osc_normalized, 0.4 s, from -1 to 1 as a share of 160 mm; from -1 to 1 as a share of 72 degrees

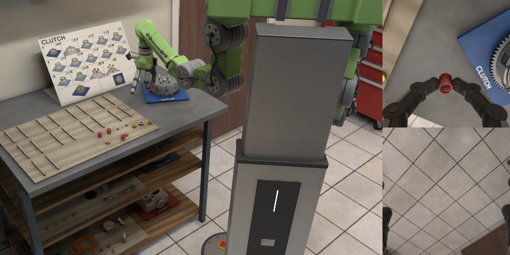R 349 -297 85, 0 0 -100, 0 100 0, 126, tips 18 -74 147, 18 74 147, -18 74 147, -18 -74 147. L 408 508 110, -1 0 -100, 96 -27 -1, 126, tips 18 102 129, 18 -104 128, -18 -14 147, -18 13 148. Base. Camera -1206 246 976, 83 3 -55, 6 -100 3

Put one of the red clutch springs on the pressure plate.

[0.000, 0.000, 0.000, 0.000, 0.000, 0.000, -1.00, 0.000, 0.000, 0.000, 0.000, 0.000, 0.000, 0.000, 0.000, 0.000, 0.000, 0.000, 0.000, 0.489, -0.260, 0.075, 0.005, -0.004, -0.143, -1.00, 0.000, 0.000, 0.000, 0.000, 0.000, 0.000, 0.000, 0.000, 0.000, 0.000, 0.000, 0.000, 0.000, 0.000, 0.000]
